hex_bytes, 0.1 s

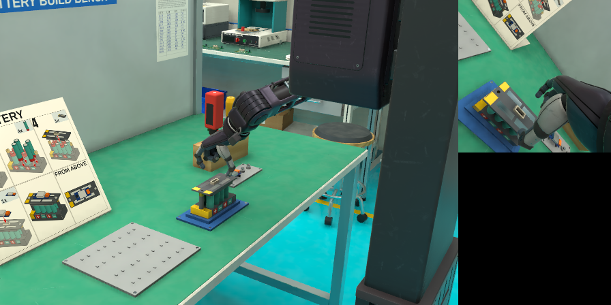R -19 494 1188, 5 99 12, -88 -1 47, 41, tips 13 1 101, 13 74 99, 5 37 62, -9 34 56, -18 32 50. Base. Camera 605, 1 35 94, 100 -3 0

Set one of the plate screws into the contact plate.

74181B8167BF735781A658078337F780A7C47F4800800800800800800800800800800800800
